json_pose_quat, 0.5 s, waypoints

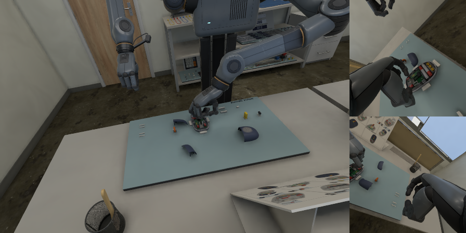R 401 -399 936, 0 0 -100, 100 0 0, 2, tips 17 33 108, 25 59 109, 6 44 75, -13 40 67. L 467 -137 811, 12 4 -99, -18 98 2, 18, tips 17 -22 107, 26 -70 109, 6 -44 75, -13 -40 67. Base. Camera 992 -180 1259, -77 -11 -63, -3 99 -14
{"right": {"position": [0.401, -0.399, 0.936], "rotation": [0.003, -0.708, -0.706, -0.001], "gripper": 0.002, "thumb": [0.017, 0.033, 0.108], "index": [0.025, 0.059, 0.109], "middle": [0.006, 0.044, 0.075], "ring": [-0.013, 0.040, 0.067]}, "left": {"position": [0.467, -0.137, 0.811], "rotation": [0.060, -0.088, 0.994, 0.016], "gripper": 0.018, "thumb": [0.017, -0.022, 0.107], "index": [0.026, -0.070, 0.109], "middle": [0.006, -0.044, 0.075], "ring": [-0.013, -0.040, 0.067]}, "base": [0.000, 0.000, 0.000]}

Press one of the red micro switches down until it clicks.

{"right": {"gripper": 0.003, "index": [0.025, 0.060, 0.109], "middle": [0.006, 0.044, 0.074], "ring": [-0.013, 0.040, 0.066]}, "left": {"position": [0.464, -0.135, 0.810], "rotation": [0.022, -0.402, 0.914, 0.044], "thumb": [0.018, -0.023, 0.108], "index": [0.026, -0.069, 0.109], "middle": [0.006, -0.044, 0.074]}}
